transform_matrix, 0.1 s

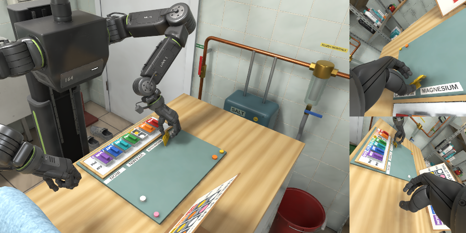R 465 -345 129, 0 0 -100, 50 87 0, 23, tips 13 21 105, 20 57 106, 6 57 105, -8 33 55, -18 33 50. L 472 87 44, 0 0 -100, -92 -40 0, 23, tips 12 -21 105, 20 -57 106, 6 -57 106, -8 -34 55, -19 -34 49. Base. Camera 967 -589 699, -47 68 -57, 80 60 5
right matrix: -0.868 0.497 -0.002 0.465 0.497 0.868 -0.001 -0.345 0.001 -0.002 -1.000 0.129; gripper: 0.023; thumb: 0.013 0.021 0.105; index: 0.020 0.057 0.106; middle: 0.006 0.057 0.105; ring: -0.008 0.033 0.055; little: -0.018 0.033 0.050
left matrix: 0.396 -0.918 -0.001 0.472 -0.918 -0.396 0.001 0.087 -0.001 0.001 -1.000 0.044; gripper: 0.023; thumb: 0.012 -0.021 0.105; index: 0.020 -0.057 0.106; middle: 0.006 -0.057 0.106; ring: -0.008 -0.034 0.055; little: -0.019 -0.034 0.049
base: 0.000 0.000 0.000

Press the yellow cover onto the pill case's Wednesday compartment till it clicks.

right matrix: -0.868 0.497 -0.002 0.465 0.497 0.868 -0.002 -0.345 0.001 -0.003 -1.000 0.129; gripper: 0.024; index: 0.020 0.057 0.105
left matrix: 0.395 -0.918 -0.001 0.479 -0.918 -0.395 0.001 0.090 -0.001 0.000 -1.000 0.048; thumb: 0.013 -0.022 0.105; middle: 0.006 -0.056 0.105; ring: -0.008 -0.034 0.056; little: -0.018 -0.034 0.049
